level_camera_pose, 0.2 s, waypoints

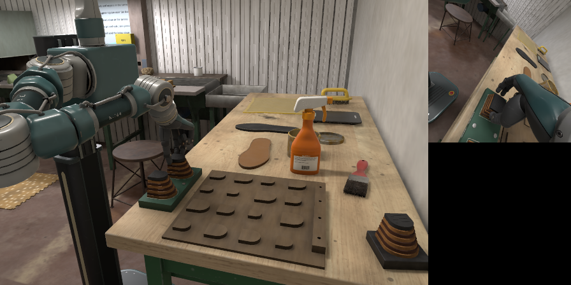R -120 338 814, 1 100 -1, 33 1 94, 47, tips 15 16 124, 24 78 126, 7 77 125, -10 40 63, -21 40 57. Camera 1314, -1 35 94, 100 3 0
R470584454501600499533501594047t500500500i500500500m500500500r500500500l500500500

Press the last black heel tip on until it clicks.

R470581452501600499533501594047t500499500m499501500r500500502l500500501
